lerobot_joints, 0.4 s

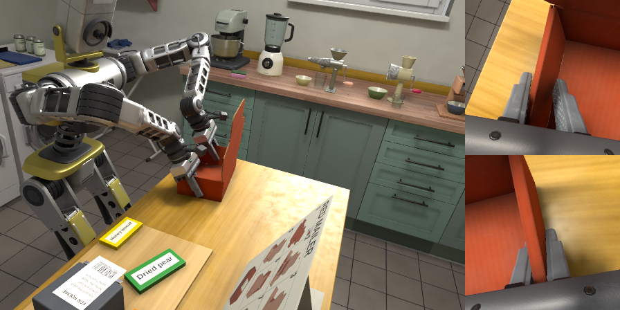R joints 109 20 -126 112 -119 57 -80, 477 -67 22, 51 3 -86, 6 -100 0, 10. L joints 114 27 -127 116 -110 69 -84, 460 148 47, 44 20 -87, 10 -98 -18, 26. Torso joints 380. Base. Camera 773 -940 648, -20 86 -47, 96 28 10
{"right_j1.pos": 109.1, "right_j2.pos": 20.5, "right_j3.pos": -126.5, "right_j4.pos": 111.5, "right_j5.pos": -119.2, "right_j6.pos": 56.6, "right_j7.pos": -79.9, "right_grip.pos": 9, "left_j1.pos": 114.3, "left_j2.pos": 27.3, "left_j3.pos": -127.3, "left_j4.pos": 116.1, "left_j5.pos": -110.1, "left_j6.pos": 68.8, "left_j7.pos": -84.1, "left_grip.pos": 24, "t1.pos": 380.5, "forward.pos": 0.0, "left.pos": 0.0, "turn_left.pos": 0.0}

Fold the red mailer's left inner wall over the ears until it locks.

{"right_j1.pos": 107.3, "right_j2.pos": 20.0, "right_j3.pos": -127.7, "right_j4.pos": 112.3, "right_j5.pos": -126.0, "right_j6.pos": 56.8, "right_j7.pos": -75.6, "right_grip.pos": 8, "left_j1.pos": 113.3, "left_j2.pos": 30.7, "left_j3.pos": -127.5, "left_j4.pos": 117.0, "left_j5.pos": -112.1, "left_j6.pos": 66.4, "left_j7.pos": -84.5, "left_grip.pos": 12, "t1.pos": 378.0, "forward.pos": 0.0, "left.pos": 0.0, "turn_left.pos": 0.0}
